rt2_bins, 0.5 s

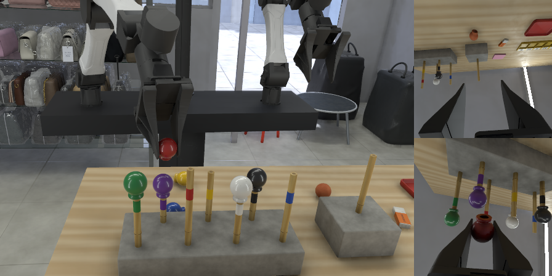R 648 -102 976, 83 15 -54, -20 98 -3, 33. L 384 296 1033, 80 -2 -60, 2 100 0, 58. Camera 1199 -141 1252, -89 18 -41, 17 98 5

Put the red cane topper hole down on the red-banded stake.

0 168 138 177 147 58 118 178 128 128 128 128 128 128 58
